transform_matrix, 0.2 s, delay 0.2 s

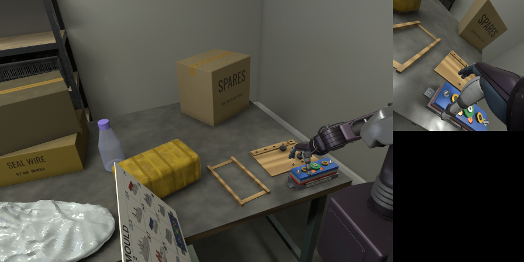R 461 -77 90, 5 1 -100, 99 14 5, 81, tips 13 -10 103, 20 89 104, 5 87 105, -8 34 55, -18 33 50. Base. Camera -256 405 741, 84 -14 -52, -20 -98 -7
matrix: -0.140 0.989 0.052 0.461 0.990 0.140 0.007 -0.077 -0.001 0.052 -0.999 0.090; gripper: 0.081; thumb: 0.013 -0.010 0.103; index: 0.020 0.089 0.104; middle: 0.005 0.087 0.105; ring: -0.008 0.034 0.055; little: -0.018 0.033 0.050
base: 0.000 0.000 0.000

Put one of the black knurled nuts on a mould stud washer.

matrix: -0.183 0.982 0.051 0.468 0.983 0.183 0.010 -0.081 0.000 0.052 -0.999 0.098; thumb: 0.013 -0.007 0.104; index: 0.020 0.086 0.105; middle: 0.005 0.086 0.105; ring: -0.008 0.034 0.054; little: -0.018 0.033 0.049
